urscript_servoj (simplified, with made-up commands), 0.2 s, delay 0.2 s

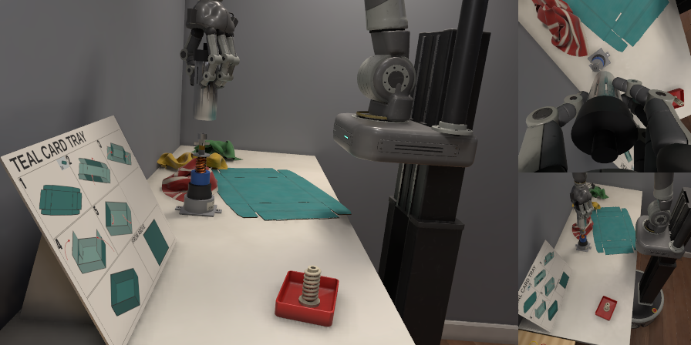R joints -5 7 1 109 -21 76 -155, 514 44 352, 0 0 -100, -76 66 0, 51, tips 0 -38 175, 30 22 178, 0 36 178, -30 20 178. Torso joints 879. Camera 456 1182 405, -8 -97 -24, -100 6 8
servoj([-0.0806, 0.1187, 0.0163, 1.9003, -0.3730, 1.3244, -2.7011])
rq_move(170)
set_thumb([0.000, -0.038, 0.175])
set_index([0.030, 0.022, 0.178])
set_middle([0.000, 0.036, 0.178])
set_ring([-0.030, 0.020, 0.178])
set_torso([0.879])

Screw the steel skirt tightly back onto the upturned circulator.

servoj([-0.0258, 0.1228, -0.0146, 1.8999, -0.3715, 1.3162, -2.8353])
rq_move(194)
set_thumb([0.000, -0.015, 0.169])
set_index([0.030, 0.008, 0.173])
set_middle([0.000, 0.023, 0.175])
set_ring([-0.030, 0.008, 0.174])
